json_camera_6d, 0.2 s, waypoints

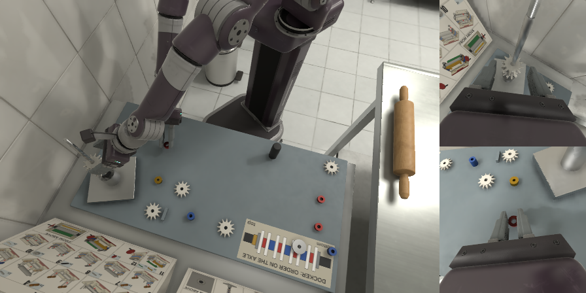R -184 -10 877, -6 95 29, -100 -7 2, 22. L -331 31 695, -75 35 57, -10 -90 43, 67. Base. Camera 849, 1 -42 -91
{"right": {"position": [-0.184, -0.010, 0.877], "rotation": [-0.046, 0.292, -0.955, -0.997, -0.074, 0.025], "gripper": 0.022}, "left": {"position": [-0.331, 0.031, 0.695], "rotation": [-0.658, -0.261, -0.706, -0.101, -0.899, 0.426], "gripper": 0.067}, "base": [0.000, 0.000, 0.000]}

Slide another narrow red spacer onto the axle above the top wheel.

{"right": {"position": [-0.183, -0.031, 0.833], "rotation": [-0.045, 0.295, -0.954, -0.997, -0.073, 0.024], "gripper": 0.019}, "left": {"position": [-0.280, 0.026, 0.689], "rotation": [-0.657, -0.250, -0.712, -0.118, -0.898, 0.424], "gripper": 0.067}, "base": [0.000, 0.000, 0.000]}
